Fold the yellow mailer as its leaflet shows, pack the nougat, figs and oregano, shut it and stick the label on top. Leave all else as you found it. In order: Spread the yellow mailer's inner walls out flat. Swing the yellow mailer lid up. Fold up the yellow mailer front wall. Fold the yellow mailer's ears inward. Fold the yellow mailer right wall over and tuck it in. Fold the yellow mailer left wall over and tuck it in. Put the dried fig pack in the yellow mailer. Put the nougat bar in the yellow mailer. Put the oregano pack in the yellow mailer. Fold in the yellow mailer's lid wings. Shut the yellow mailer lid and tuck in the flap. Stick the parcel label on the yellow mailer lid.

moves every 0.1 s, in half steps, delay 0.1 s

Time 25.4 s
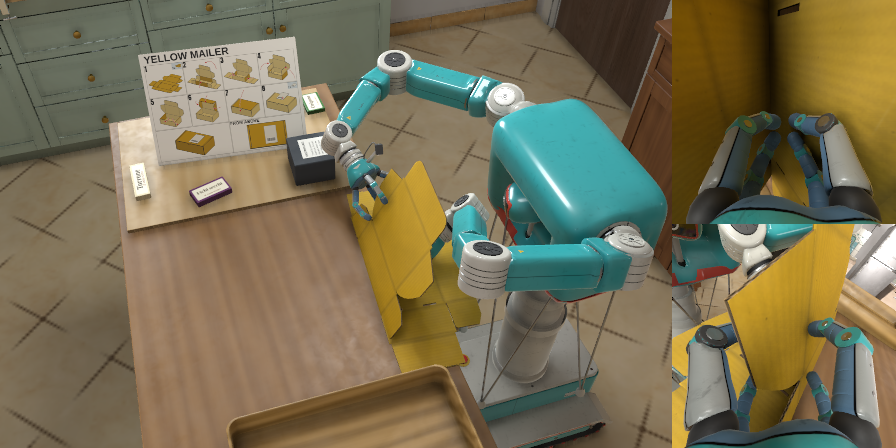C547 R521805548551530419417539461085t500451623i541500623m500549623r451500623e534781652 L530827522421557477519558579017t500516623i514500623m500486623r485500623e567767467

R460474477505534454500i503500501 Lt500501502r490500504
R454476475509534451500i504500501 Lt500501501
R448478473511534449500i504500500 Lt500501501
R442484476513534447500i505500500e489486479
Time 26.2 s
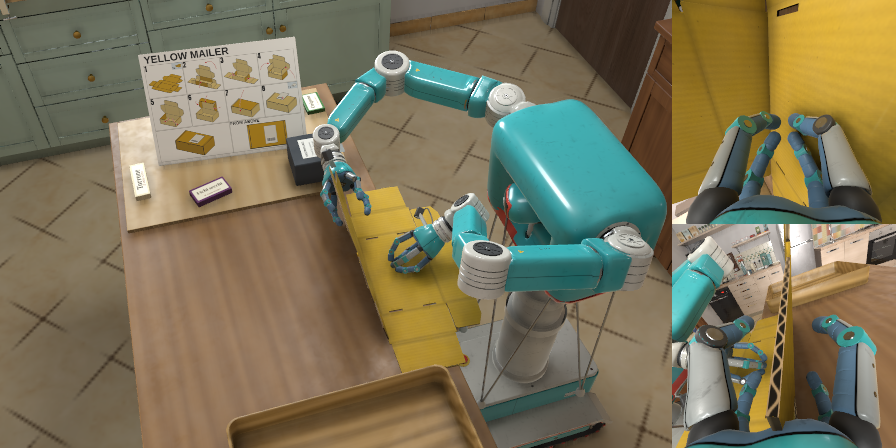C547 R500799538524516404456590504085t500451623i548500624m500549623r451500623e531778647 L530827522421557477519558579016t500515624i514500623m500486623r485500624e567767467

Lt500500499
hold
R486500495503506488500 Lr491500503
R457506485510520463500
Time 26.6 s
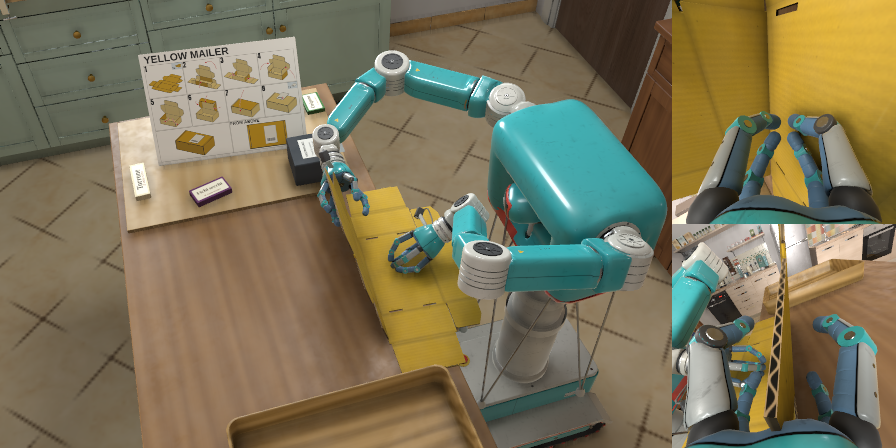C547 R498799538522515404460591505085t500451623i548500624m500549623r451500623e531779646 L530827521421557477519558579016t500515623i514500623m500486623r486500623e567767467

R441514480515530447500 Lt500499500
R437522480520532445500
R453518483517524459500
R477506491509512479500
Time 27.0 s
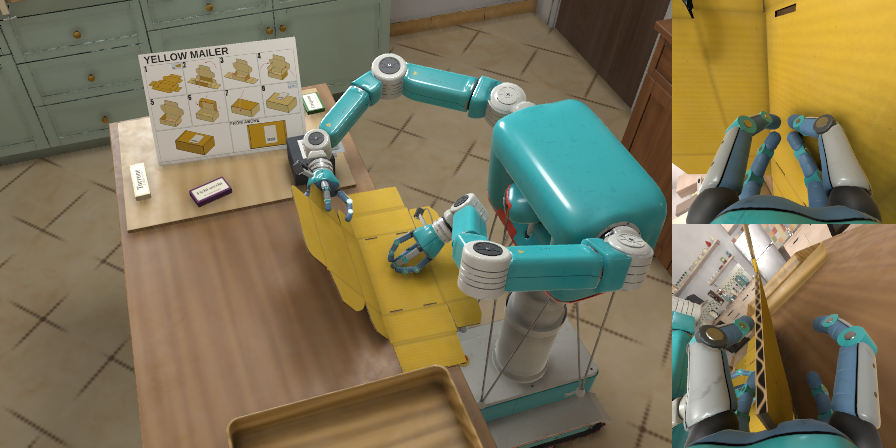C547 R487803534510521403495598521085t500451623i548500624m500549623r451500623e529777641 L530827521421557477519558579015t500515623i514500623m500486623r486500623e567767467

R496500498
hold
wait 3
R500500500 Lr490500502
hold
